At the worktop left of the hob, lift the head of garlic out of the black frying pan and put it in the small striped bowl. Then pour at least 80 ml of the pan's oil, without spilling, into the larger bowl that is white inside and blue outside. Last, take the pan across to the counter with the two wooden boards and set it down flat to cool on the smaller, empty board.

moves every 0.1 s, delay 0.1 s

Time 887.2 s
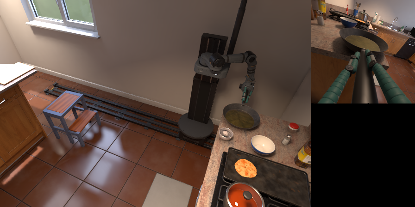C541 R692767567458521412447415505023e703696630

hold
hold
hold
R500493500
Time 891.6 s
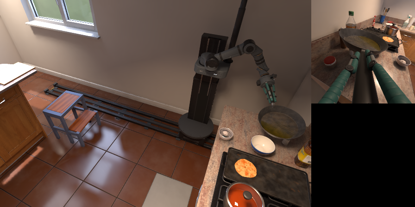C541 R716727522495531405436426479022e681659602

hold
hold
hold
hold
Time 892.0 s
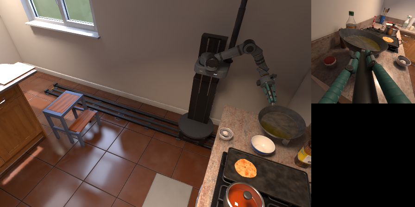C541 R716727522495532405436426478022e681659602

hold
hold
hold
hold
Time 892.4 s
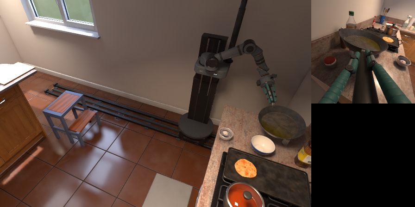C541 R716727522496532405436426478022e681660602

hold
hold
hold
hold
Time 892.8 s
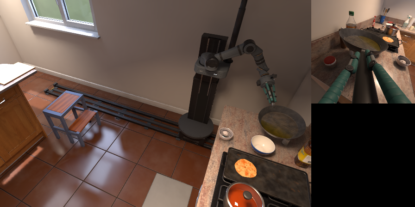C541 R716727522495532405436426478022e681660602

hold
hold
hold
hold
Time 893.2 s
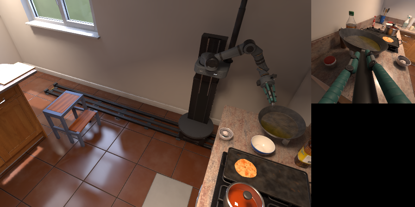C541 R716727522495532405436426478022e681660602

hold
hold
hold
hold
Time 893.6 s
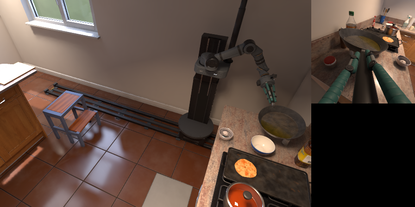C541 R716727522495532405436426478022e681660602

hold
hold
hold
hold
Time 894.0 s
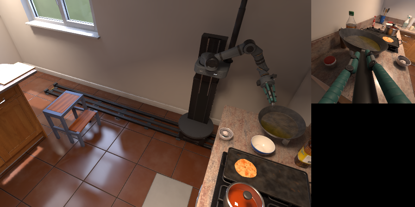C541 R716727522495532405436426478022e681660602

hold
hold
hold
hold
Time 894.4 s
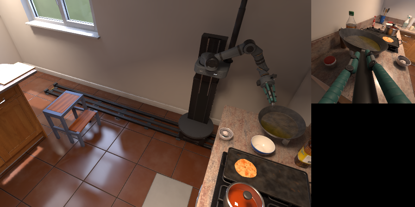C541 R716727522495532405436426478022e681660602

hold
hold
hold
hold
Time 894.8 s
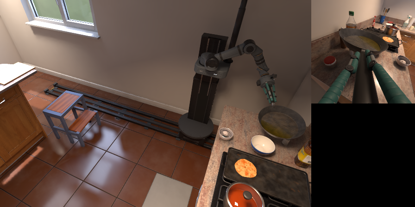C541 R716727522496532405436426478022e681660602

hold
hold
hold
hold
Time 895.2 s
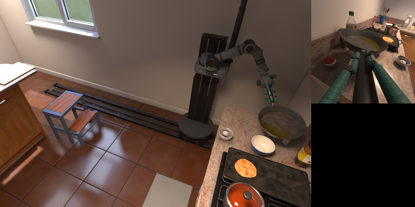C541 R716727522495532405436426478022e681660602

hold
hold
hold
hold
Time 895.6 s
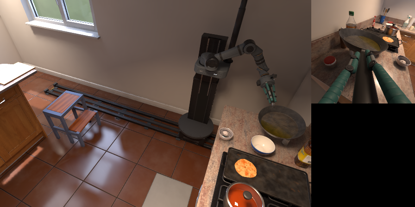C541 R716727522495532405436426478022e681660602

hold
hold
hold
hold
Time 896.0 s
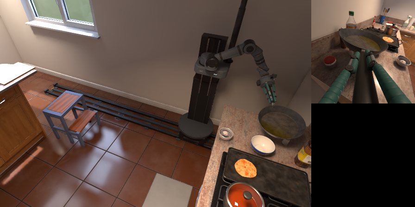C541 R716727522495532405436426478022e681660602

hold
hold
hold
hold
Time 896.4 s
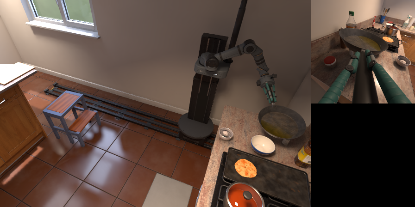C541 R716727522495532405436426478022e681660602

hold
hold
hold
hold
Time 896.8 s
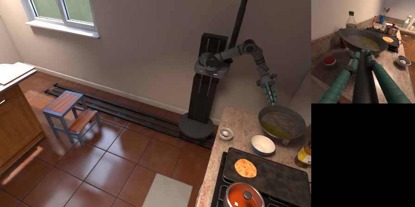C541 R716727522495532405436426478022e681660602

hold
hold
hold
hold
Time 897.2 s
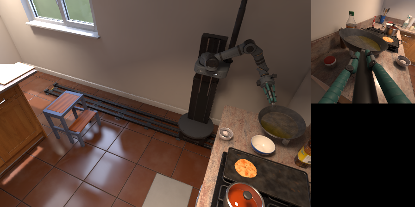C541 R716727522495532405436426478022e681660602

hold
hold
hold
hold
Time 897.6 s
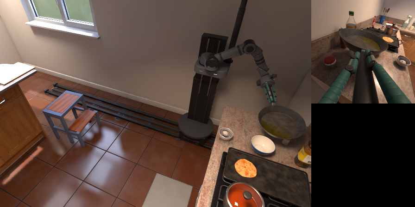C541 R716727522495532405436426478022e681660602

hold
hold
hold
hold
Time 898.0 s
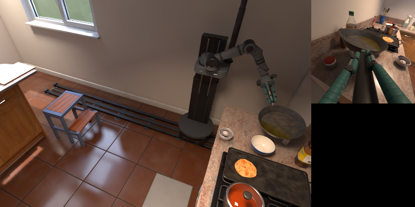C541 R716727522496532405436426478022e681660602

hold
hold
hold
R498494500496500499500
